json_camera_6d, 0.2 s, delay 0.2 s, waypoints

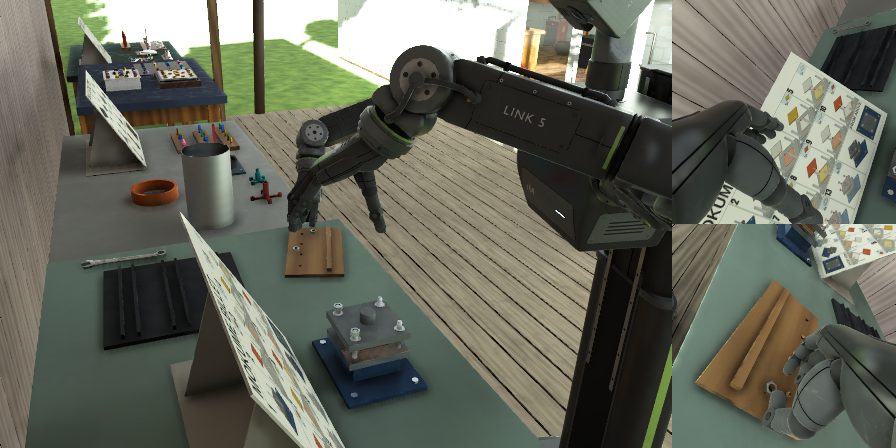R -52 0 1394, -1 91 42, -8 42 -90, 11, tips 14 23 90, 14 56 91, 5 37 62, -9 34 55, -18 33 50. L 4 -3 731, 0 91 42, 98 8 -18, 81, tips 13 10 103, 18 -89 104, 3 -90 105, -11 -90 102, -24 -88 86. Base. Camera 619, 0 -91 -42
{"right": {"position": [-0.052, 0.000, 1.394], "rotation": [0.997, 0.037, -0.066, -0.075, 0.419, -0.905], "gripper": 0.011, "thumb": [0.014, 0.023, 0.090], "index": [0.014, 0.056, 0.091], "middle": [0.005, 0.037, 0.062], "ring": [-0.009, 0.034, 0.055], "little": [-0.018, 0.033, 0.050]}, "left": {"position": [0.004, -0.003, 0.731], "rotation": [0.199, -0.413, 0.889, 0.980, 0.085, -0.180], "gripper": 0.081, "thumb": [0.013, 0.010, 0.103], "index": [0.018, -0.089, 0.104], "middle": [0.003, -0.090, 0.105], "ring": [-0.011, -0.090, 0.102], "little": [-0.024, -0.088, 0.086]}, "base": [0.000, 0.000, 0.000]}

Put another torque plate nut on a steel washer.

{"right": {"position": [-0.051, 0.000, 1.391], "rotation": [0.998, 0.029, -0.060, -0.066, 0.423, -0.903], "gripper": 0.012, "thumb": [0.014, 0.023, 0.090], "index": [0.015, 0.056, 0.091], "middle": [0.005, 0.037, 0.061], "ring": [-0.009, 0.034, 0.055], "little": [-0.017, 0.032, 0.049]}, "left": {"position": [0.004, -0.003, 0.731], "rotation": [0.199, -0.419, 0.886, 0.980, 0.085, -0.180], "gripper": 0.081, "thumb": [0.013, 0.010, 0.103], "index": [0.018, -0.089, 0.104], "middle": [0.003, -0.090, 0.105], "ring": [-0.011, -0.090, 0.102], "little": [-0.024, -0.088, 0.086]}, "base": [0.000, 0.000, 0.000]}
